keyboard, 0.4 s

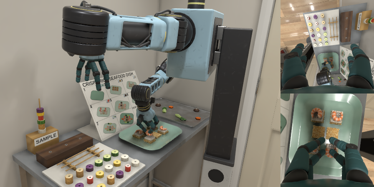R 61 493 1018, 21 91 36, 87 0 -50, 8, tips 19 -12 131, 19 12 131, -19 13 131, -19 -12 132. L -162 215 795, 0 100 0, -70 0 71, 112, tips 19 66 131, 19 -66 131, -19 -66 131, -19 66 131. Base. Camera 560, 1 30 95, 100 -4 0

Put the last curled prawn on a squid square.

R> d3 f8 s2 e2 z2 thumb 0 -2 -1 index 0 2 0 ring 0 -3 0
